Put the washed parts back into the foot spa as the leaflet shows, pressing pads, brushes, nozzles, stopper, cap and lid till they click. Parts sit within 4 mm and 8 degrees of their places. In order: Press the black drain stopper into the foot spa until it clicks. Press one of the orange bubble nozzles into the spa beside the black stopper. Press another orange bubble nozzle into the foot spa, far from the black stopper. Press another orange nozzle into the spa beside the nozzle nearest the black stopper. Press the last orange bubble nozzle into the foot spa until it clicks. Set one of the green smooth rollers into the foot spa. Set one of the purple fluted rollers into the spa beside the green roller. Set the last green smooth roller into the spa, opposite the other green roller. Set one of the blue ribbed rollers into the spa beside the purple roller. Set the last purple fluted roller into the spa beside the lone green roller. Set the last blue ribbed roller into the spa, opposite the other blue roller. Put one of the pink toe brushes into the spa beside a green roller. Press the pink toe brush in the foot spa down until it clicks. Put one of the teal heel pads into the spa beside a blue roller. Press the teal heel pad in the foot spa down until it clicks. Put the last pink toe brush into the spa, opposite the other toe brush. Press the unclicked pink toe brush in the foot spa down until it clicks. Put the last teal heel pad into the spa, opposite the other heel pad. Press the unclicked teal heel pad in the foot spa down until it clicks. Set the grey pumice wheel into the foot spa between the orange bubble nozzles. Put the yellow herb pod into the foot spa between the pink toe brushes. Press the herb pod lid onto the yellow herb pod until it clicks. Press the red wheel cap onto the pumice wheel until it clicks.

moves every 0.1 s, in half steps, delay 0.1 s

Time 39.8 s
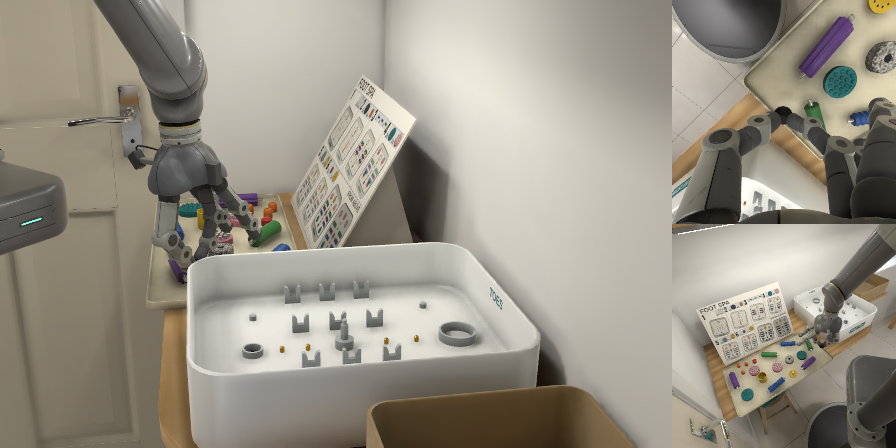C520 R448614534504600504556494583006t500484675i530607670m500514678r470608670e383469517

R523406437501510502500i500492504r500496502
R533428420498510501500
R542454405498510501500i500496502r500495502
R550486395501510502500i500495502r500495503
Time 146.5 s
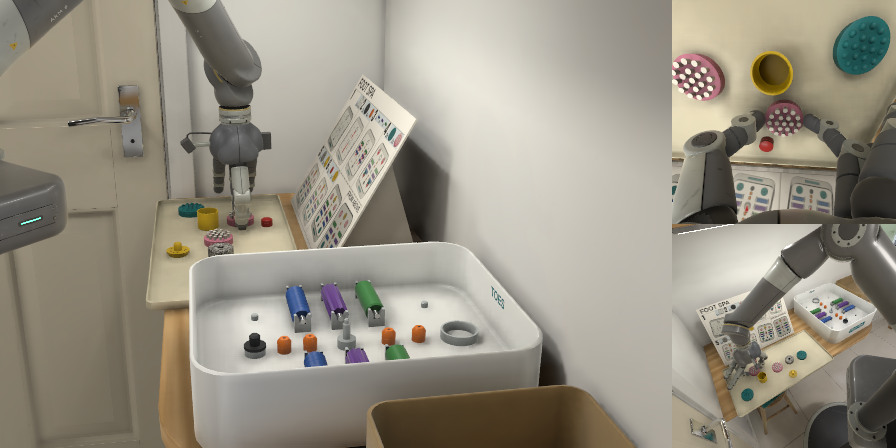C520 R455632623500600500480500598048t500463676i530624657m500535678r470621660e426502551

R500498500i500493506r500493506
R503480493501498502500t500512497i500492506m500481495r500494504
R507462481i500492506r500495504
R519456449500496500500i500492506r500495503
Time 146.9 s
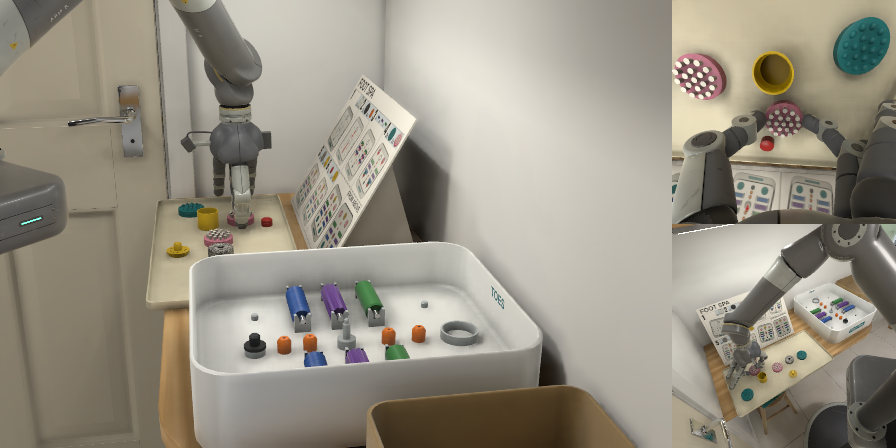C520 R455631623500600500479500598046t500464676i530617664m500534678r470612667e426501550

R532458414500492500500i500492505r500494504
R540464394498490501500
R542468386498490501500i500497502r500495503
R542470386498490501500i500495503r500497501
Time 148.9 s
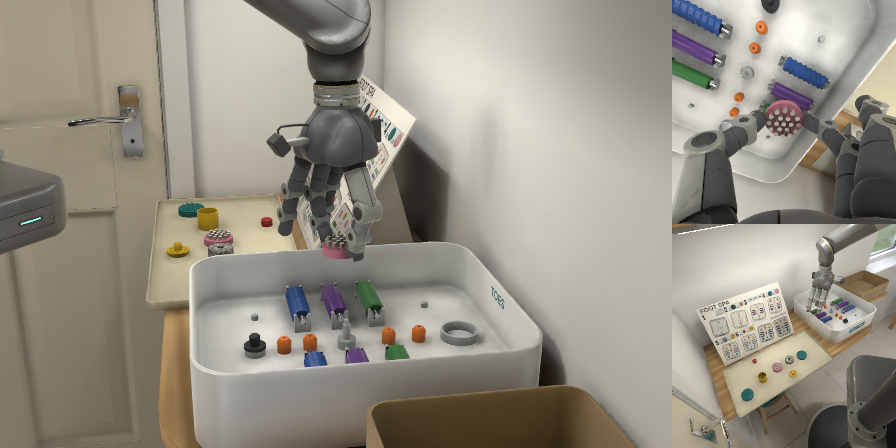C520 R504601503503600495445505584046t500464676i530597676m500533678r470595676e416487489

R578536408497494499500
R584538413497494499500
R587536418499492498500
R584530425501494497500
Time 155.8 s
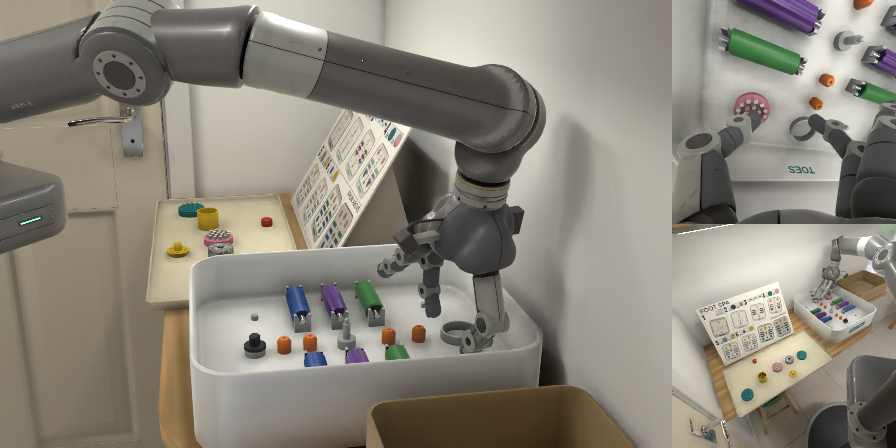C520 R536617474491598520458478588066t500454677i530620661m500544678r470624657e446535478

R461460535503512501500t500501499
R452476547503516501500t500509499e450424475
R449486553501518502500t500511498i500502498e448430477
R442484560497520499500t500508499e445420493
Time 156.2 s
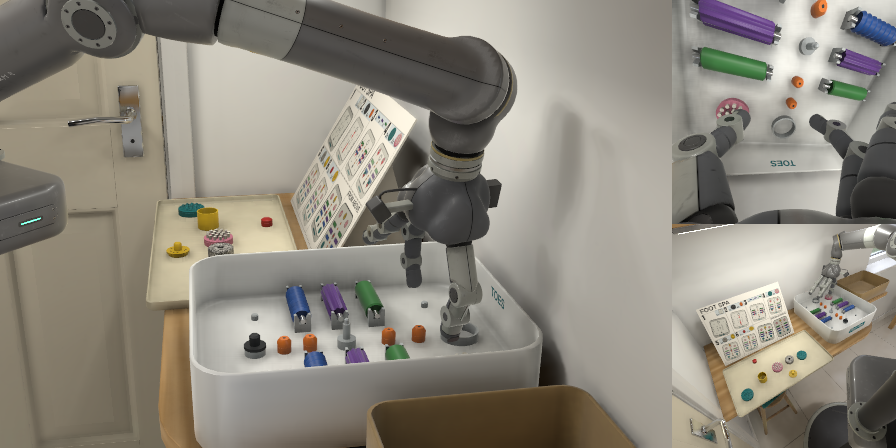C520 R528610482492597522467476591076t500445677i530623659m500544678r470624657e438520474

R434482570496522498500e442412510
R425482579494524499500
R420482582493526500500
R416482587491528501500
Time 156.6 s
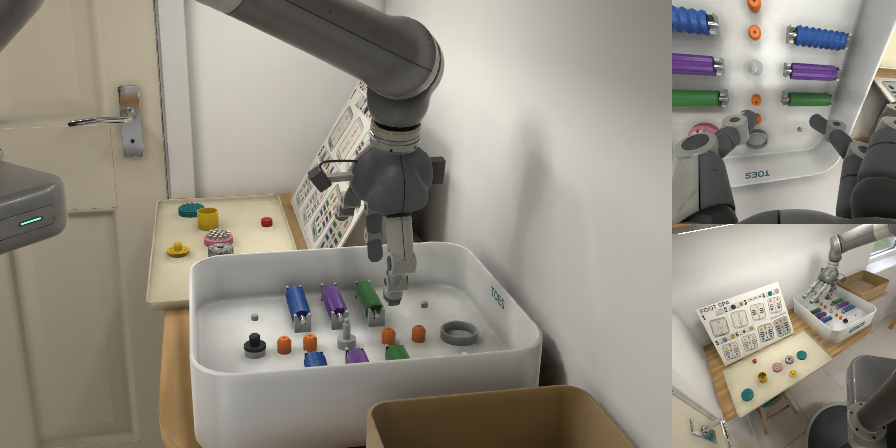C520 R514606497497598520483480597069t500452676i530623659m500544678r470624657e425501476

R417484589488528501500
R417486589488528501500
R416488587489528502500
R418492586488528503500
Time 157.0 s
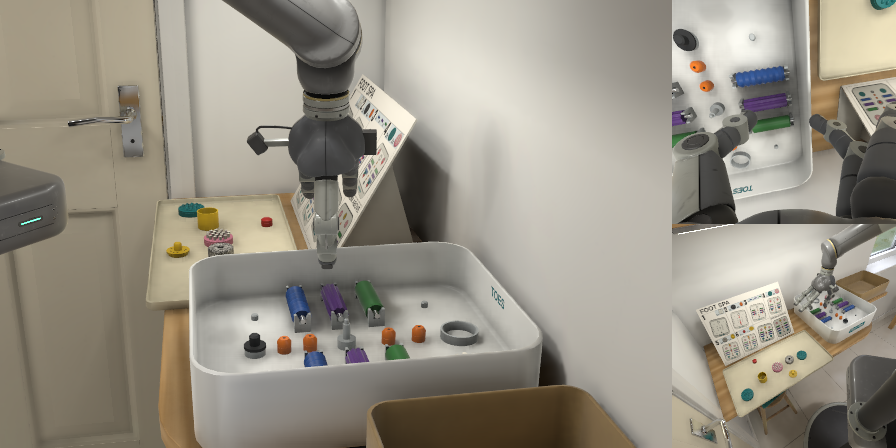C520 R495603516501599511505489599069t500452676i530623659m500544678r470624657e412484489

R419498587489528505500
R420510589491528504500
R419526585492528503500
R422540581497528502500
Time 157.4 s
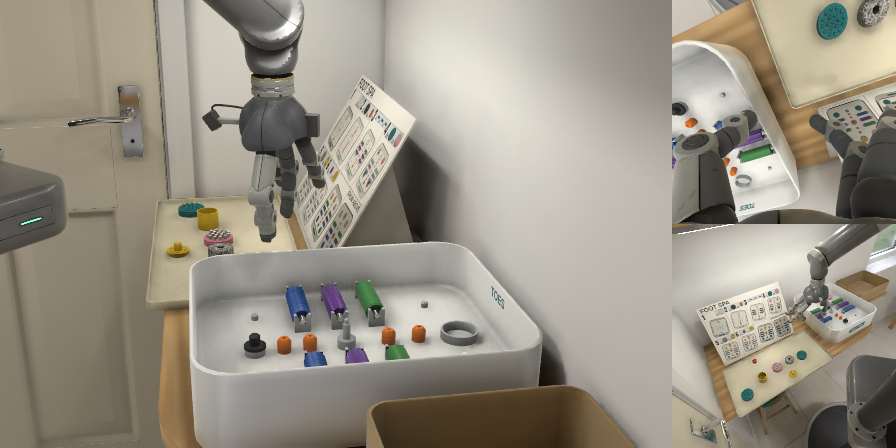C520 R477603536501600502527498596069t500452676i530623659m500544678r470624657e402476504

R425548579499526503500
R429550571501524502500
R435550565500522500500
R448546551500518500500
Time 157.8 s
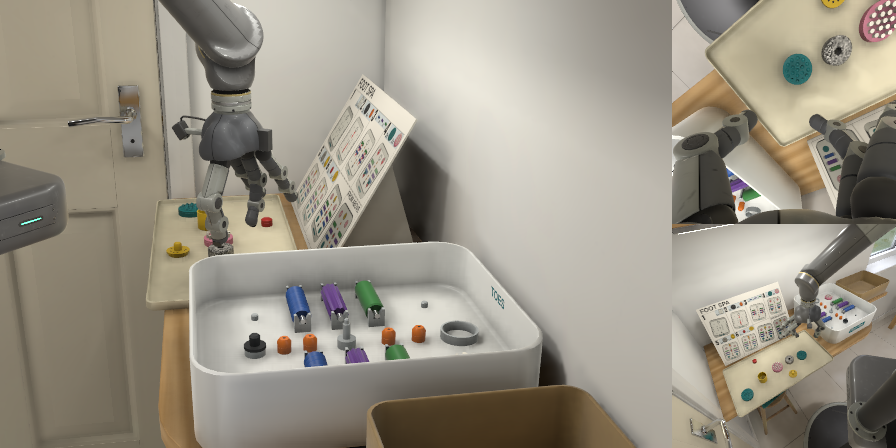C520 R460613553500600500546500589069t500452676i530623659m500545678r470624657e402475513

R467542534503512501500
R483530518503506501500
R494512506
hold
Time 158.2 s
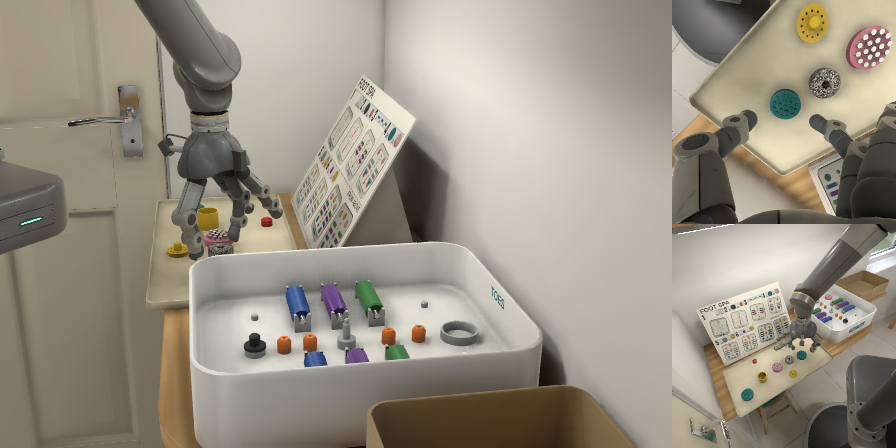C520 R452622561500600500555500584069t500452676i530623659m500545678r470624657e405477518

hold
hold
hold
R500520500t500504500i500502498m500496500
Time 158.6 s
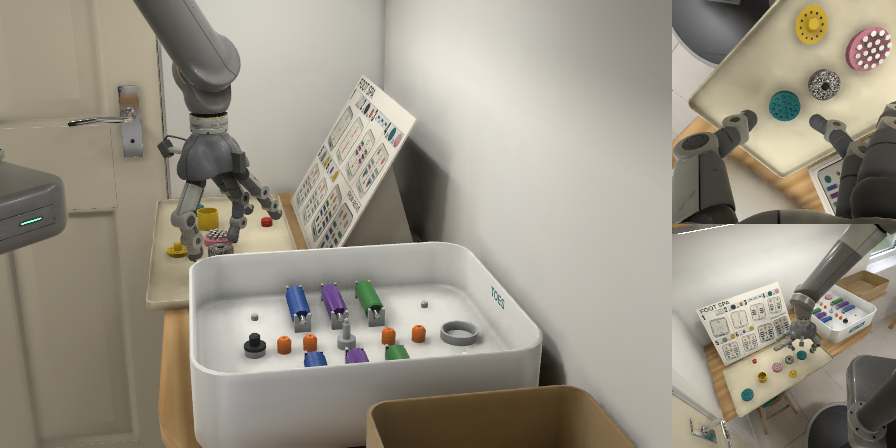C520 R452622561500600500554500584069t500452676i530623659m500545678r470624657e406477518

R500540500t500505500m500495500
R499542503t500505500m500495500
R499530503t500505500m500495500
R500520500t500505500m500495500
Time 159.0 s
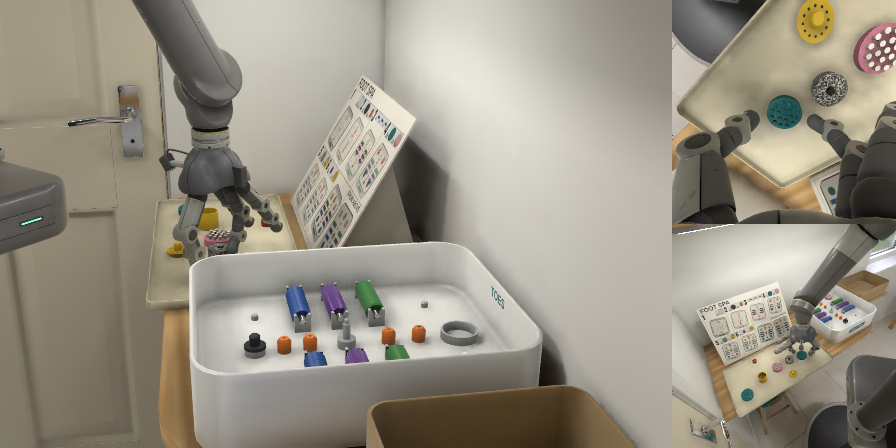C520 R452629562500600500554500584061t500456676i530622659m500541678r470624657e411480519

R499514498t500505500m500495500
R499508498t500505500m500495500
Rt500505500m500495500
Rt500506500m500495500
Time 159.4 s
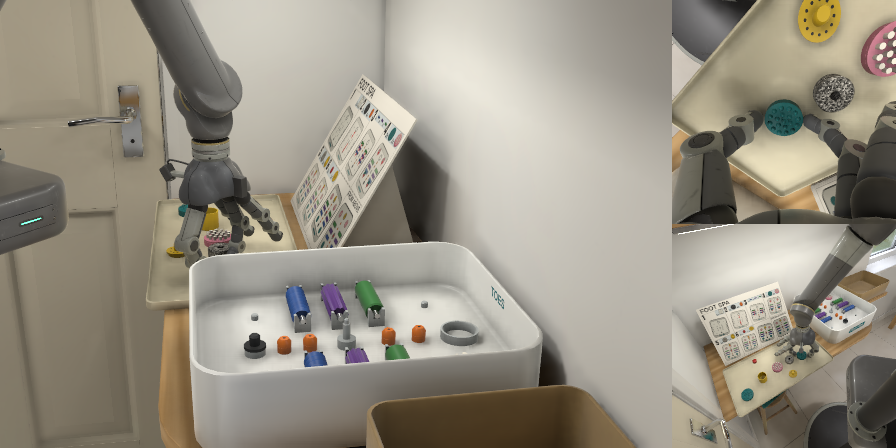C520 R452632562500600500554500584051t500461676i530622659m500536678r470624657e413482521

Rt500502499m500497499
Rt500506498i500500499m500490497r500496503
Rt500510497i500496503m500483495r500493506
R500496500t500512497i500492506m500482495r500492506
R502476496i500493505m500482495r500492506
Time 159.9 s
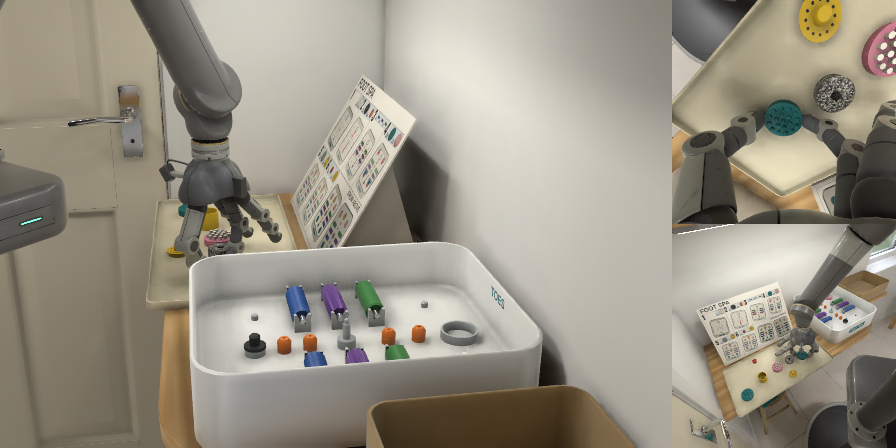C520 R452632561500600500554500584046t500463676i530618662m500533678r470621659e413482521

R504454485i500496503r500492506
R511434455t500512497i500499501m500483496r500492505
R517424424500498500500r500492505
R522420406i500501499r500492505
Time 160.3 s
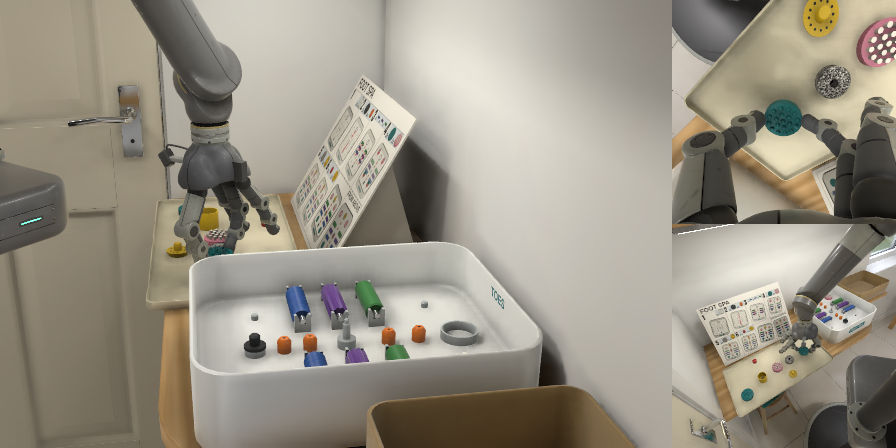C520 R453623557500600500554500584046t500463676i530607671m500532677r470612667e406477516

R523424398498498501500r500493504
R528432390497498502500r500493504
R532444385497496502500i500497502r500493504
R533464380i500495503r500494503
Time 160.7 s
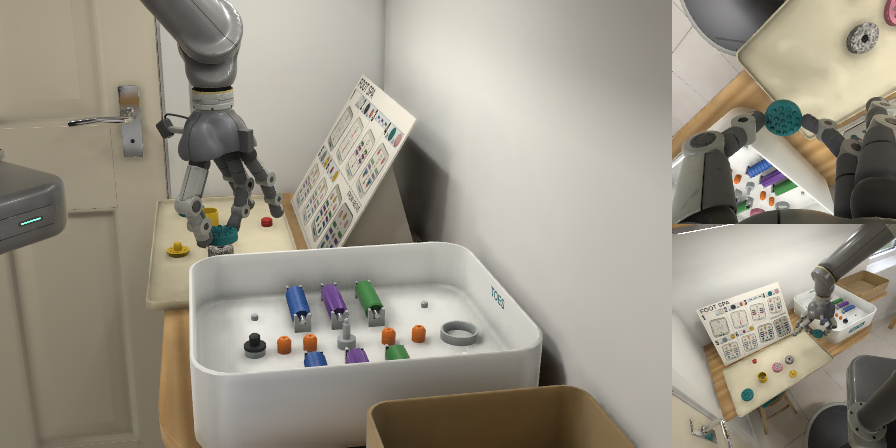C520 R458606535500600500553500585045t500464676i530608670m500532678r470603672e390471509

R535480376498496501500r500494503
R537496375497494502500i500498501
R537508375497494502500i500498501r500497502
R535518376497496502500
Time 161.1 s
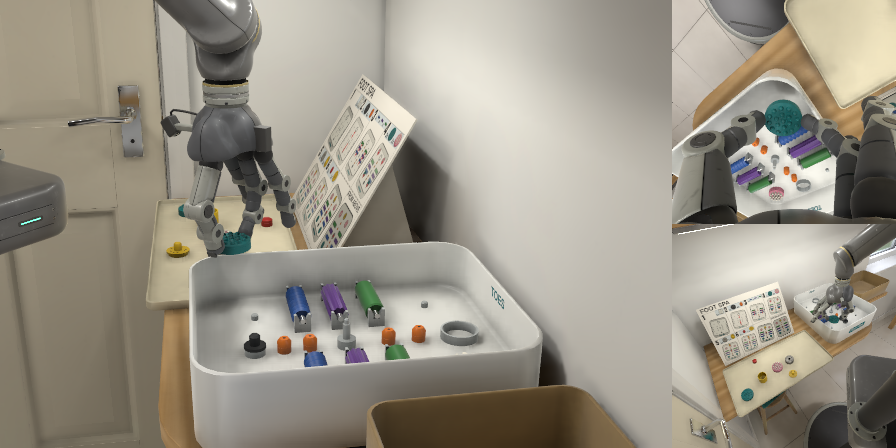C520 R466601507499600499549501587045t500464676i530603673m500532678r470596675e389471502

R535524376496496501500
R535532379497496499500i500498501
R533538380499496498500
R530538386499496498500
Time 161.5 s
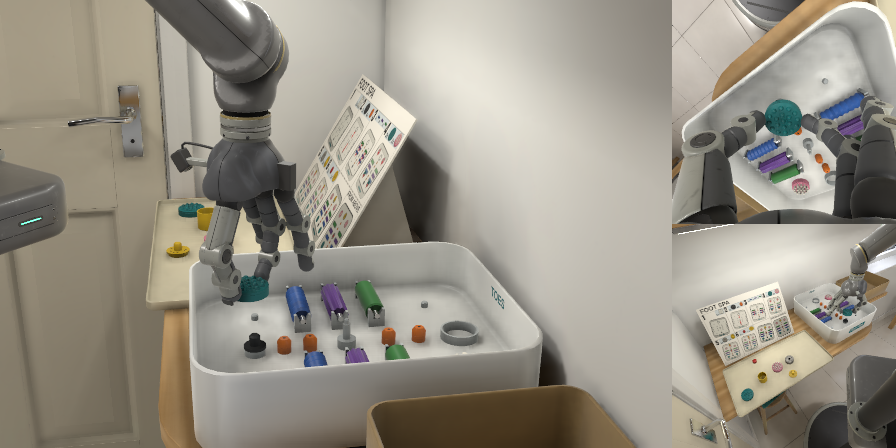C520 R474606480498600498546503589045t500464676i530602673m500532678r470595676e398477490

R527536400497496499500
R520536429i500498501
R513534458499498498500
R505520482
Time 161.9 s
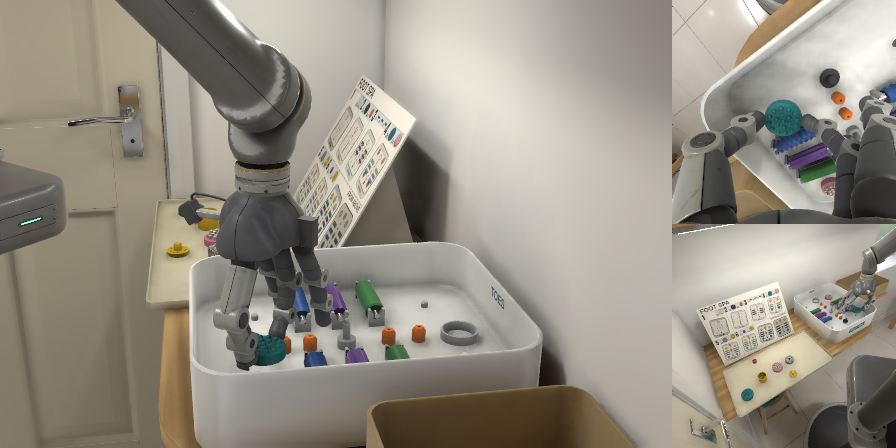C520 R480615458497600497544503590045t500464676i530601674m500532678r470594676e406485478

hold
hold
hold
Ri500504497r500508496
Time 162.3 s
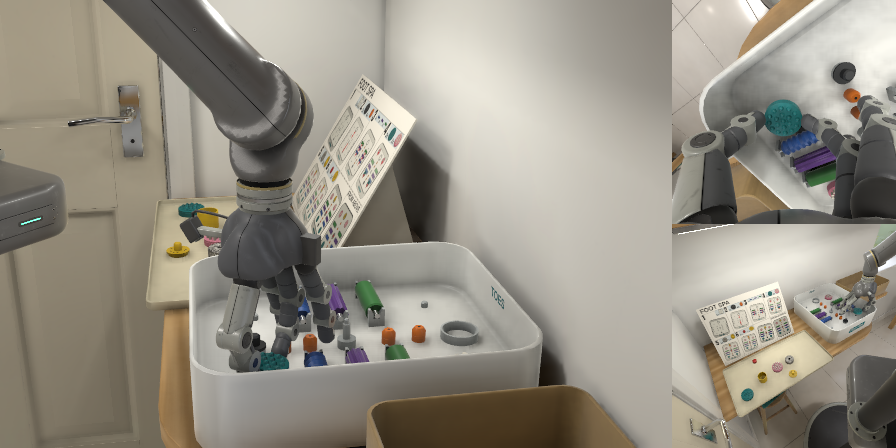C520 R480618456498600497543503590045t500464676i530600675m500532678r470594676e407486476

R500500500i500508496
Rr500508496
Ri500507495r500508496
Rr500507496
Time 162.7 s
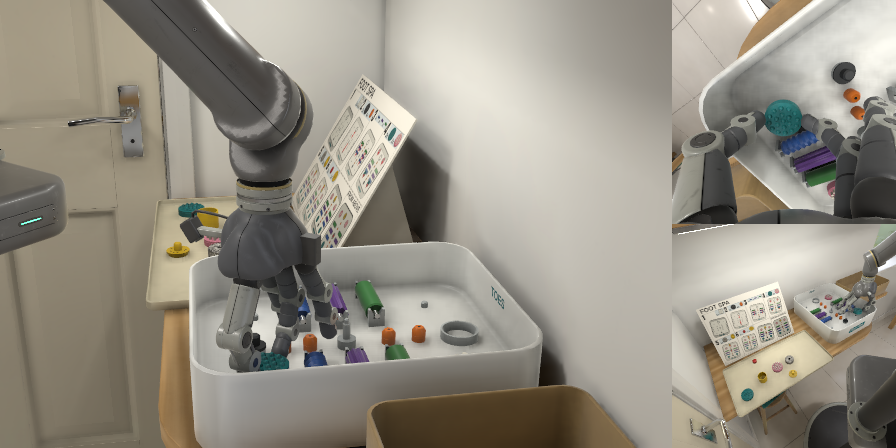C520 R480618456498600497543503590045t500464676i530607671m500532678r470602673e407486476

Ri500503498r500507495
Ri500503498r500507495
Ri500503498r500507495
hold
